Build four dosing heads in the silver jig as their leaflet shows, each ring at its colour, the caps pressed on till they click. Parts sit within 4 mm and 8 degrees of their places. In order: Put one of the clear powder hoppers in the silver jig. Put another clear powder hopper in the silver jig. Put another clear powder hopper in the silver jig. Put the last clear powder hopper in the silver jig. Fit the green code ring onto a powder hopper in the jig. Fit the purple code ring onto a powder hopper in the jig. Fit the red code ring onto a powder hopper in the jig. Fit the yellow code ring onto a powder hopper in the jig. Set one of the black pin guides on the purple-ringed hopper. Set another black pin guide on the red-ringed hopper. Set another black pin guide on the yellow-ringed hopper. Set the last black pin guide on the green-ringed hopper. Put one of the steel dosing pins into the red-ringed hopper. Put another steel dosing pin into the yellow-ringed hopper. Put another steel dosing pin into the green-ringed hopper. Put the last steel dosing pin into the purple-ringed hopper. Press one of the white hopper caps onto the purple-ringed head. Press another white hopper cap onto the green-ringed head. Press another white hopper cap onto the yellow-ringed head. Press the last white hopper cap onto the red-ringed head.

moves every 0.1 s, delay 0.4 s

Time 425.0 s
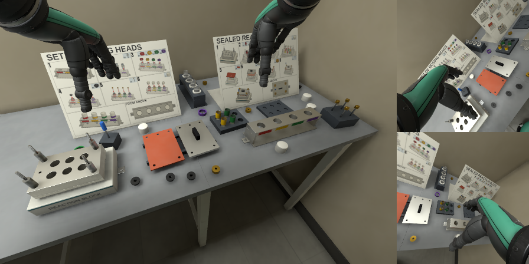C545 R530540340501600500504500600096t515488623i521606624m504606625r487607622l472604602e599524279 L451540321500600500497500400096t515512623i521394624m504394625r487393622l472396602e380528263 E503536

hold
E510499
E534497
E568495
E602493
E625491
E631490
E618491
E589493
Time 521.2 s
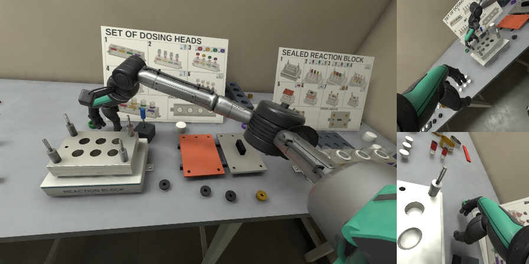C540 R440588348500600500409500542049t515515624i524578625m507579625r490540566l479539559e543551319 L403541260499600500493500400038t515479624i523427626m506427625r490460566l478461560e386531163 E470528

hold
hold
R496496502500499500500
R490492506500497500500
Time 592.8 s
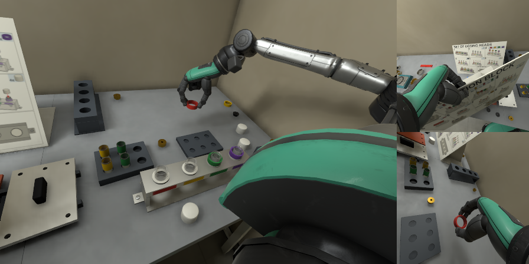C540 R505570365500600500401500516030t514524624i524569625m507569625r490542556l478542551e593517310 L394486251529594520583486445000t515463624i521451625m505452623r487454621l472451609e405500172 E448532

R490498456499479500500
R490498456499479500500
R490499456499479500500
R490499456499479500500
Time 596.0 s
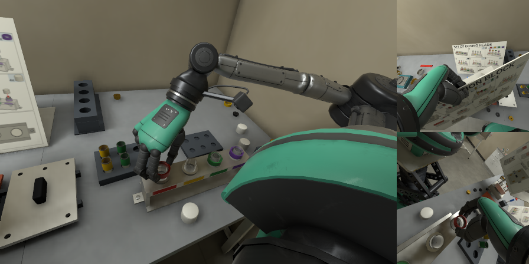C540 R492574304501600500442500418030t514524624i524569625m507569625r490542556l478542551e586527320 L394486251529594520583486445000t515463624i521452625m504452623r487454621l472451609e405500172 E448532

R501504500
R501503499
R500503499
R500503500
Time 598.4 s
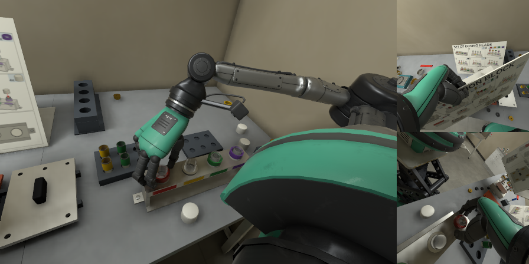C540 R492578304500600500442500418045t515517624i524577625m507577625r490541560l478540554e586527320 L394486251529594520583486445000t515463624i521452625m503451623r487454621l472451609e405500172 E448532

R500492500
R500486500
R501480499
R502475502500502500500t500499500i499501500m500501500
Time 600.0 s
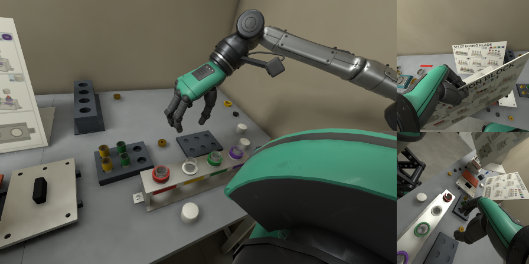C540 R505561331500600504412502452048t515515624i523578625m507578625r490540566l479539560e597518305 L394486251529594520583486445000t515463624i521452625m503451623r487454621l472451609e405500172 E448532

R522506544503520499500
R522507544503520500500
R522506544503520500500
R522506545503520500500
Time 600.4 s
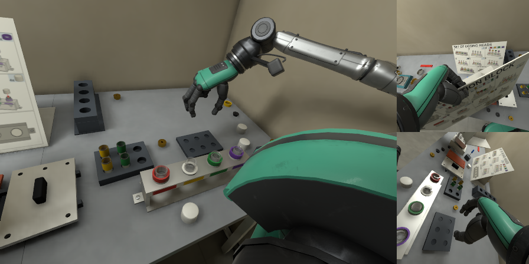C540 R514563350501600506403503478048t515515624i523578625m507578625r490540566l479539560e599516301 L394486251529594520583486445000t515463624i521452625m503451623r487454621l472451609e405500172 E448532

R522506545503520500500
R522507545502520500500
R521507545502520500500
R521507545503520500500
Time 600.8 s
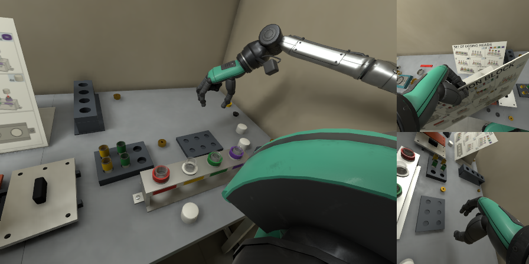C540 R523566368504600509400503506048t515515624i523578625m507578625r490540566l479539560e598515301 L394486251529594520583486445000t515463624i521452625m503451623r487454621l472451609e405500172 E448532

R521506545503519500500
R521507544503520500500
R521509544503520500500
R520512544503520500500
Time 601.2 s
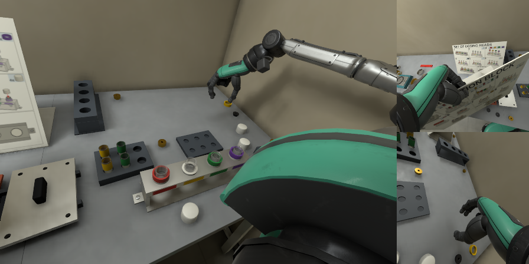C540 R532569386506599509406503533048t515515624i523578625m507578625r490540566l479539560e596515305 L394486251529594520583486445000t515463624i521452625m503451623r487454621l472451609e405500172 E448532

R520515544503520500500
R519519541503520500500
R518523538503520500500
R514526531503520500500
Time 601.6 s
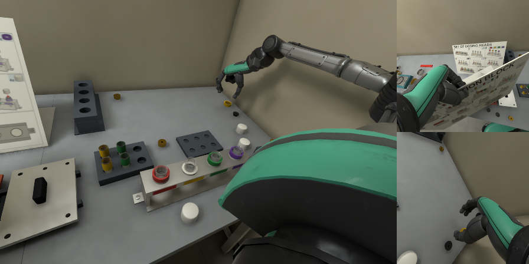C540 R541572404509599511418501558048t515515624i523578625m507578625r490540566l479539560e592517311 L394486251529594520583486445000t515463624i521452625m503451623r487454621l472451609e405500172 E448532

R509527522503520500500
R504524513502518500500
R501518506502514500500 Lt504462479m501504498r502506497
R500511502502508500500
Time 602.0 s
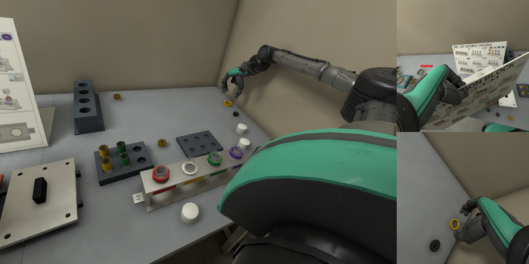C540 R549580421512599510437499578048t515515624i523578625m507578625r490540566l479539560e587523318 L394486251529594520583486445000t515463624i521452625m503451623r487454621l472451609e405500172 E448532

R499505500501504500500
hold
hold
hold
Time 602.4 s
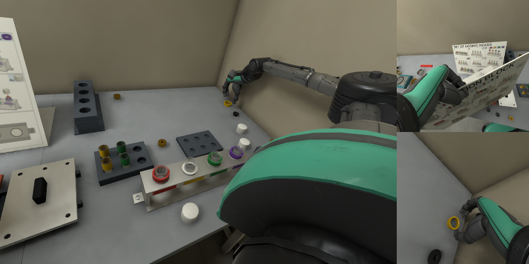C540 R551589426514599510456497590048t515515624i523578625m507578625r490540566l479539560e583526322 L394486251529594520583486445000t515463624i521452625m504451623r487453621l472451609e405500172 E448532

R500499499
R500500497
R499502496
R499503496
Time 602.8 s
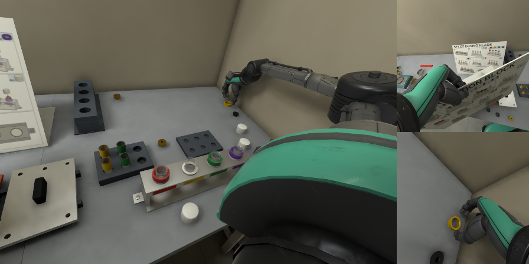C540 R551589426514598510458496591048t515515624i523578625m507578625r490540566l479539560e583526322 L394486251529594520583486445000t515463624i521452625m504451623r487453621l472451609e405500172 E448532

R499504497
R500505498
R500506499
R500506500
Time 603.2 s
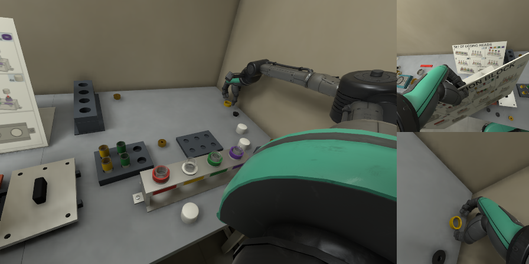C540 R550590425514598510458496591048t515515624i523578625m507578625r490540566l479539560e584525321 L394486251529594520583486445000t515463624i521452625m504451623r487453621l472451609e405500172 E448532

R500505500
R500504500
R501502500
R501502500
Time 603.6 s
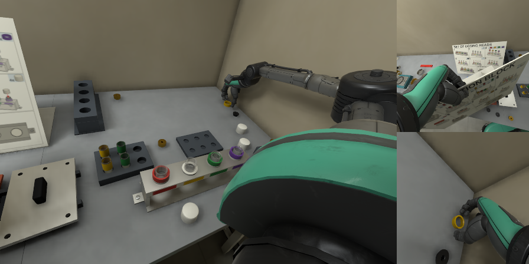C540 R550592424514599510458497591048t515515624i523578625m507578625r490540566l479539560e584525321 L394486251529594520583486445000t515463624i521452625m504451623r487453621l472451609e405500172 E448532

R501502500
R500503500
R500503499
R500504499
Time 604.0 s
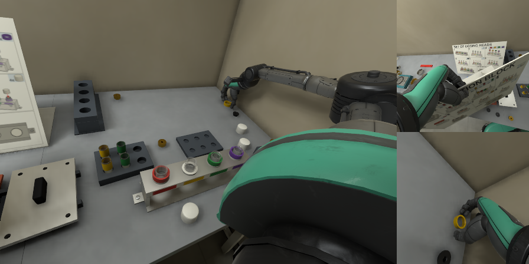C540 R550594424514599510458496591048t515515624i523578625m507578625r490540566l479539560e583526322 L394486251529594520583486445000t515463624i521452625m504451623r487453621l472451609e405500172 E448532

R500500500t501500500
hold
hold
hold
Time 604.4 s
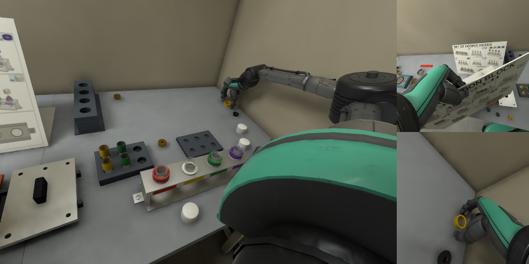C540 R550594424514599510458496591048t514515624i523578625m507578625r490540566l479539560e583526322 L394486251529594520583486445000t515463624i521452625m504451623r487453621l472451609e405500172 E448532

hold
hold
hold
hold
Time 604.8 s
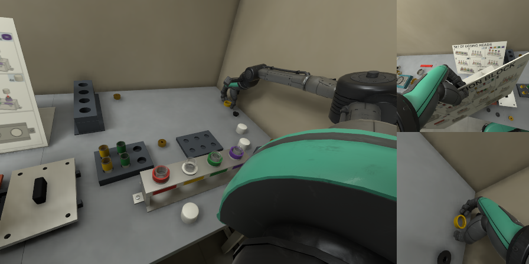C540 R550594424514599510458497591048t515515624i523578625m507578625r490540566l479539560e583526322 L394486251529594520583486445000t515463624i521452625m504451623r487453621l472451609e405500172 E448532

R501499500t501503500i500497500m500497500
Rt500508500i500492500m500492500
Rt500512500i500488500m500488500
Rt500511500i500490500m500490500
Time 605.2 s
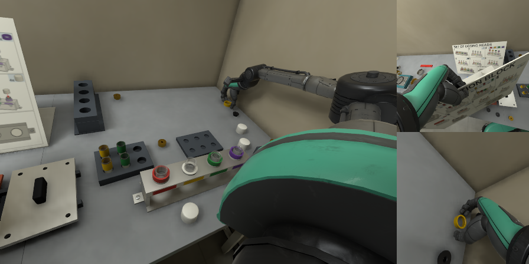C540 R550594424514599510458497591048t515515624i523578625m507578625r490540566l479539560e583526322 L394486251529594520583486445000t515463624i521452625m504451623r487453621l472451609e405500172 E448532

Rt500503499i500499499m500499499
Rt501508498i500499499m500498498r500500498l500501498
Rt501512497i499496499m499496498r500500497l501500497
Ri499495499r500500497l501501497
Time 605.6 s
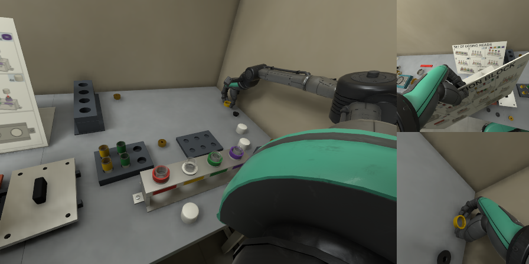C540 R550594424514599510458497591032t515523625i523569626m507570626r490540566l479539560e583526322 L394486251529594520583486445000t515463624i521452625m504451623r487453621l472451609e405500172 E448532

Rt501511498i499493499m500493499r500500497l501501497
Rr500500497
Rr500500497l500500498
Rt501512498m500494498r500500497l500500498
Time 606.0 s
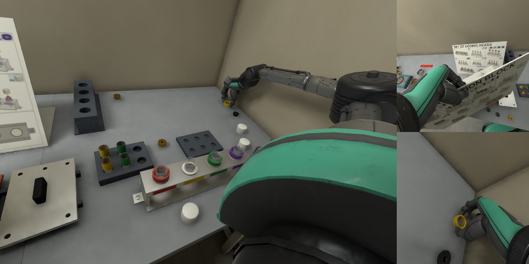C540 R550594424514599510458497591030t515524624i523570625m506570625r490540563l479539557e583526322 L394486251529594520583486445000t515463624i521452625m504451623r487453621l472451609e405500172 E448532

hold
Rr500501498l500501498
R500497499
R500492499
R500485500r499501499l500501498
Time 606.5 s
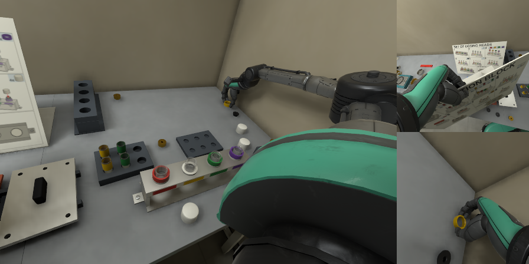C540 R550594424514599510458497591030t515524624i523569625m506569625r490540559l479540554e583526322 L394486251529594520583486445000t515463624i521452625m504451623r487453621l472451609e405500172 E448532

R500478500
R500475498500497500500
R499475496500494500500r500501499
R497476490500489500500
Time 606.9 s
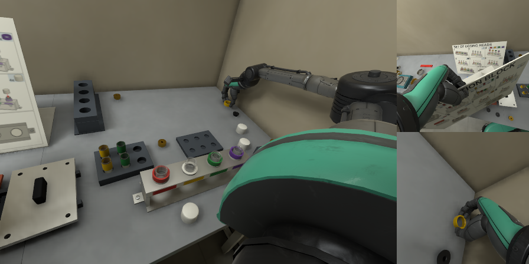C540 R550593424514599510458497591030t515524624i523569625m506569625r491541558l479541552e584525321 L394486251529594520583486445000t515463624i521452625m504451623r487453621l472451609e405500172 E448532

R493476482500484500500
R491478473500480500500
R489481468500479500500
R488486465500479500500
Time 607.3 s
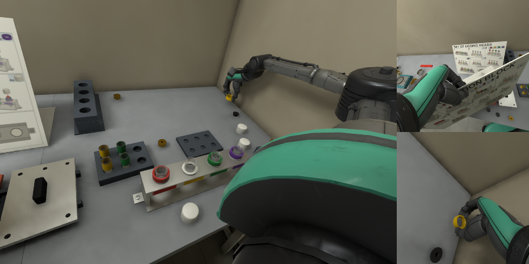C540 R550584423514598511455497589030t515524624i523569625m506569625r490542556l478542551e585523320 L394486251529594520583486445000t515463624i521452625m504451623r487453621l472451609e405500172 E448532

R487490464499479500500
R487492464499479501500
R487494464499479501500
R487495463499479500500
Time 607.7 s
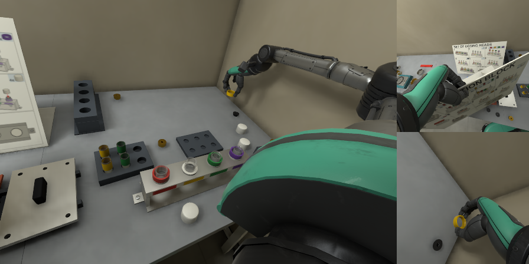C540 R546575414511598514434496575030t515524624i523569625m506569625r490542556l478542550e590518314 L394486251529594520583486445000t515463624i521452625m504451623r487453621l472451609e405500172 E448532

R487497463499479500500
R487497463499479500500
R487498463499479500500
R487498463499479500500
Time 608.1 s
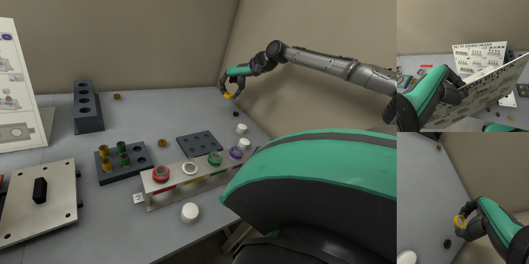C540 R541572400506598517416496554030t515524624i523569625m506569625r490542556l478542550e595516306 L394486251529594520583486445000t515463624i521452625m504451623r487453621l472451609e405500172 E448532

R487499463499479500500t500513497r500501500
R487499463499479500500
R487499463499479500500
R487499463499479500500
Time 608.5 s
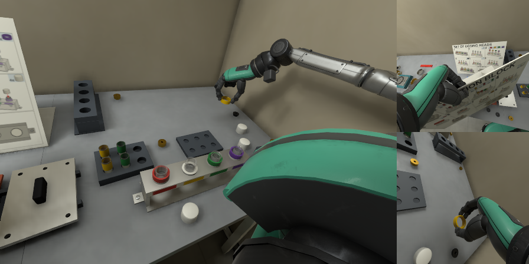C540 R536570385502598518404497527030t515524624i523569625m506569625r490542556l478542550e599517300 L394486251529594520583486445000t515463624i521452625m504451623r487453621l472451609e405500172 E448532

R487499463499479500500
R487499463499479500500
R487499463499480500500
R487498463499480500500
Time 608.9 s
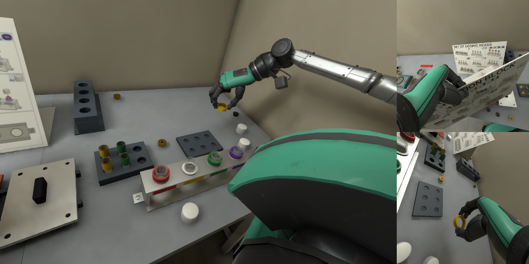C540 R530570371497598518400497499030t515524624i523569625m506569625r490543556l478542550e602519296 L394486251529594520583486445000t515463624i521452625m504451623r487453621l472451609e405500172 E448532

R486498464500479500500
R486498464500479500500
R487499464499479500500
R487499464499479500500
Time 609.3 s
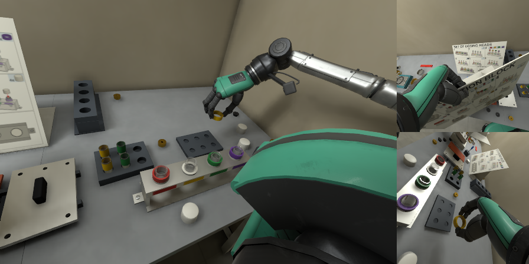C540 R525569356492598516404497471030t514524624i523569625m506569625r490543556l478542550e603521294 L394486251529594520583486445000t515463624i521452625m504451623r487453621l472451609e405500172 E448532

R487499464499479500500
R487500464499480500500
R487500464499480500500
R487500466500480500500
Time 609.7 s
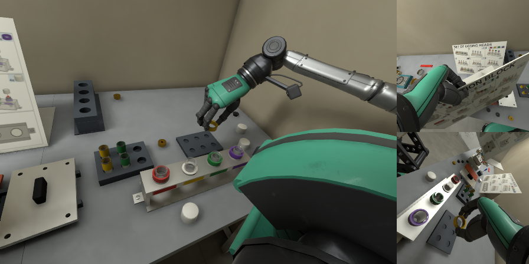C540 R519569341488598513417497445030t514524624i523569625m506569625r490543556l478542550e603522294 L394486251529594520583486445000t515463624i521452625m504451623r487453621l472451609e405500172 E448532

R488500469500479500500
R490501474499479500500
R492502479499479500500
R494503484499482500500
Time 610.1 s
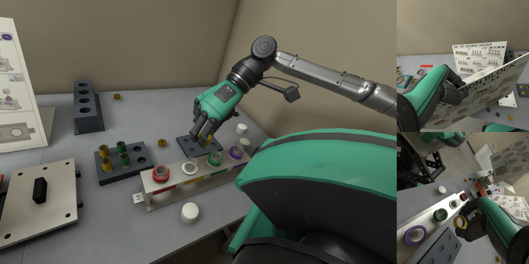C540 R514569326485599509436497423030t514524624i523569625m506569625r490543556l478542550e602524297 L394486251529594520583486445000t515463624i521452625m504451623r487453621l472451609e405500172 E448532

R496503489500486500500
R498502494500491500500
hold
Rt502512497
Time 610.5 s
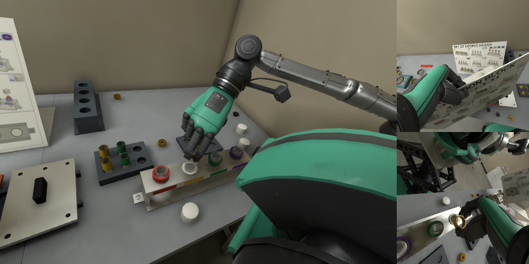C540 R510569315484599504461497408030t514524624i523569625m506569625r490543556l478542550e599525304 L394486251529594520583486445000t515463624i521452625m504451623r487453621l472451609e405500172 E448532

hold
hold
R500501500
hold
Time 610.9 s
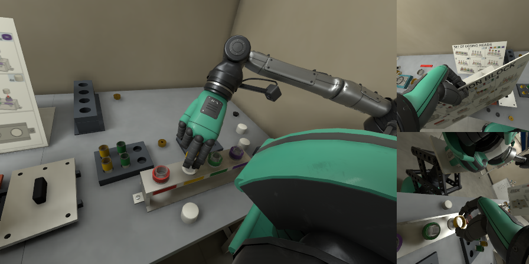C540 R509570312483599501474497403030t514524624i523569625m506569625r490543556l478542550e597526308 L394486251529594520583486445000t515463624i521452625m504451623r487453621l472451609e405500172 E448532

R499502499
R500502499
R500502500
R501502500
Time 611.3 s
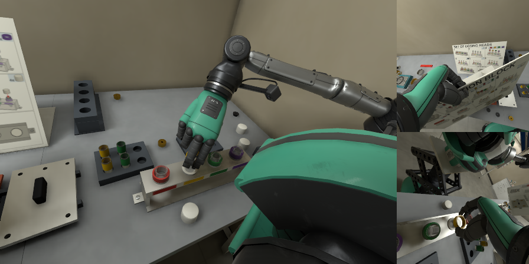C540 R509570312483599501474497403030t515524624i523569625m506569625r490543556l478542550e597526308 L394486251529594520583486445000t515463624i521452625m504451623r487453621l472451609e405500172 E448532

R500503500
R500503500
R500503500
R501504500
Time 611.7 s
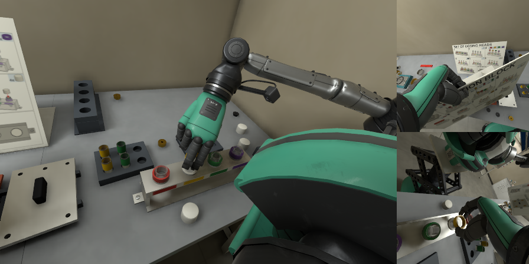C540 R508571312483599501474497404030t515524624i523569625m506569625r490543556l478542550e597526308 L394486251529594520583486445000t515463624i521452625m504451623r487453621l472451609e405500172 E448532

R501505499
R500506499
R500506500
R500506500
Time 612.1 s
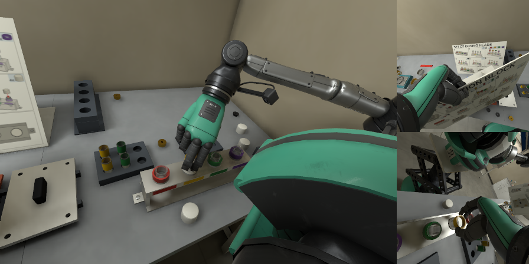C540 R508572312483599501474497404030t515524624i523569625m506569625r490543556l478542550e596526308 L394486251529594520583486445000t515463624i521452625m504451623r487453621l472451609e405500172 E448532

R501506500
R501505500
R500504500
R500503500
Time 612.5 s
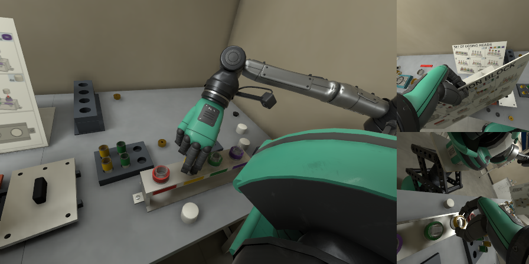C540 R508575312483599501474497404030t515524624i523569625m506569625r490543556l478542550e596526308 L394486251529594520583486445000t515463624i521452625m504451623r487453621l472451609e405500172 E448532

R500503500
R501502500
R501503500
R500500500
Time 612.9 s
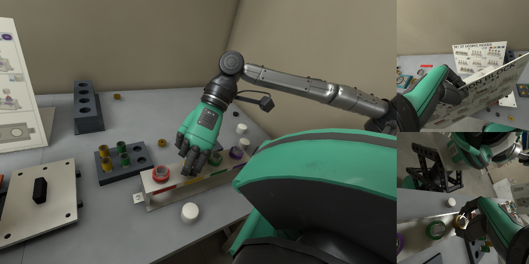C540 R508577312483599501474497404030t515524624i523569625m506569625r490543556l478542550e596526308 L394486251529594520583486445000t515463624i521452625m504451623r487453621l472451609e405500172 E448532

R500499500
hold
hold
hold
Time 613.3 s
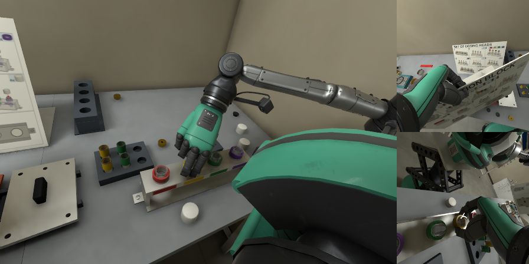C540 R508578312483599501474497404030t515524624i523569625m506569625r490543556l478542550e596526308 L394486251529594520583486445000t515463624i521452625m504451623r487453621l472451609e405500172 E448532

Rt500512497
Rt500507499i500497499m500497499
Rt500501500i500499500m500499500
Rt500499500i500501500m500501500
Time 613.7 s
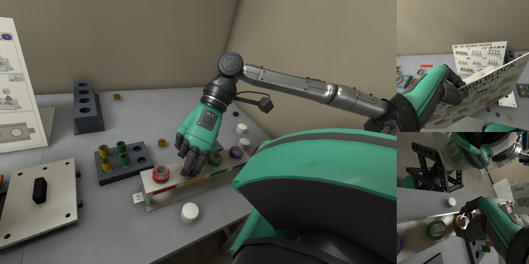C540 R508577312483599501474497404030t515524624i523569625m506569625r490543556l478542550e596526308 L394486251529594520583486445000t515463624i521452625m504451623r487453621l472451609e405500172 E448532

Rt500499500i500502500m500502500
Rt500498500i500502500m500502500
Rt500498500i500503500m500503500
Rt500494500i500506500m500506500r500499502l500499501
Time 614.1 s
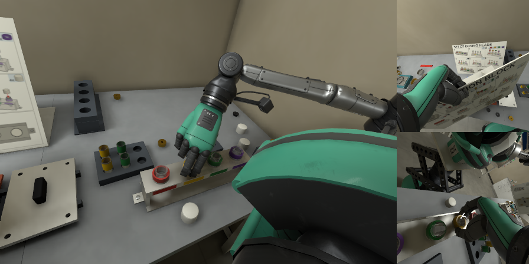C540 R508577312483599501474497404031t515523624i524569625m506569625r490543556l478542550e596526308 L394486251529594520583486445000t515463624i521452625m504451623r487453621l472451609e405500172 E448532

Rt500496500r500498506l501498505
Rt500497500r500499504l500498504
Rr500497504l500499506
Rr500498504l500499504
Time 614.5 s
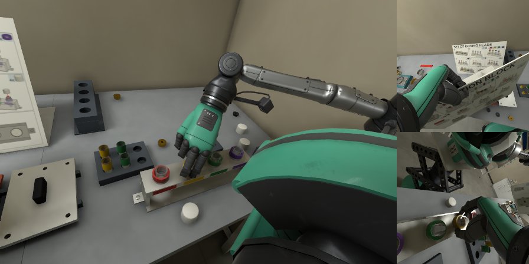C540 R508578312483599501474497404036t515521624i524572625m506572625r490543556l478542550e596526308 L394486251529594520583486445000t515463624i521452625m504451623r487453621l472451609e405500172 E448532

Rl501499504
R501498499l501500502
R501493499r500501502
R501487500
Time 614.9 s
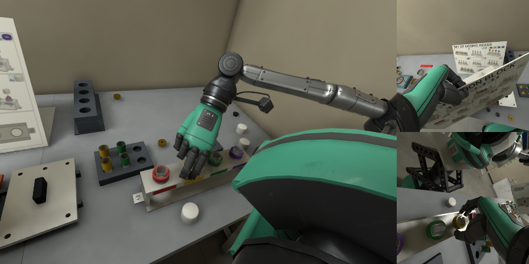C540 R508578312483599501474497404045t515517624i524577625m506577625r490541561l478540555e596526308 L394486251529594520583486445000t515463624i521452625m504451623r487453621l472451609e405500172 E448532

R500481500
R500477500500501500500t500501500i500499500m500499500
R500474499499505500500t500505500i500497500m500497500r500500499l500500499
R501471500499510500500t500502500i500498500m500498500r499500500l500499500
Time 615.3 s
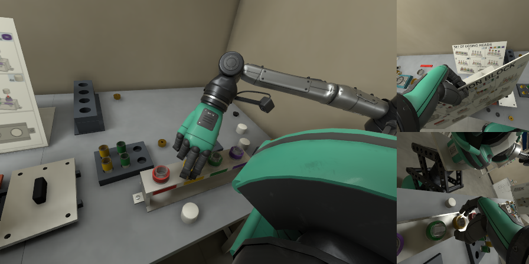C540 R509577312483599501474497403045t515517624i524577625m506577625r490540565l479539559e597526308 L394486251529594520583486445000t515463624i521452625m504451623r487453621l472451609e405500172 E448532

R501466500498516500500t500503500i500498500m500498500r499500500
R501461500498519500500t500507499i500496499m500496499r500500499l500500499
R501458502498520500500t500501500i500499500m500499500r501500500l500501500
R503458505498520500500
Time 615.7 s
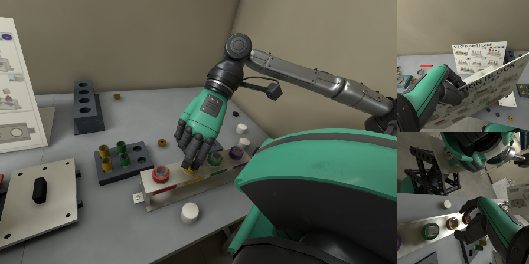C540 R508568312483599502472497404043t515518624i524576625m506576625r490540566l479539559e597526307 L394486251529594520583486445000t515463624i521452625m504451623r487453621l472451609e405500172 E448532

R505459509498520499500r500500501l500500501
R508462514498520499500t500498500
R512468521498520500500
R516478528498520500500
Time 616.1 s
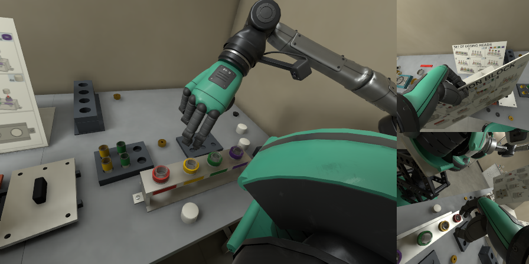C540 R509553312484599503449495414034t515523624i524572625m506572625r490540565l478539559e600525303 L394486251529594520583486445000t515463624i521452625m504451623r487453621l472451609e405500172 E448532

R519490533498520500500
R520502536498520499500
R519511536499520499500
R518516535499519499500
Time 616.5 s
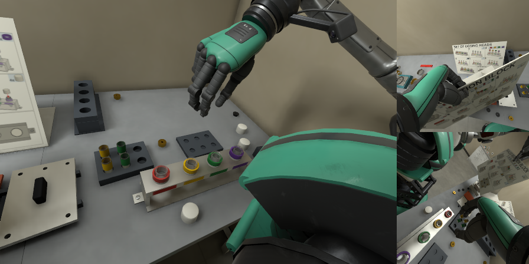C540 R512538318486599505427493432038t515520624i524573625m506574625r490540566l478539560e601524300 L394486251529594520583486445000t515463624i521452625m504451623r487453621l472451609e405500172 E448532

R518520533499519499500
R518522532499520499500
R517523531499520500500
R517523531499520500500
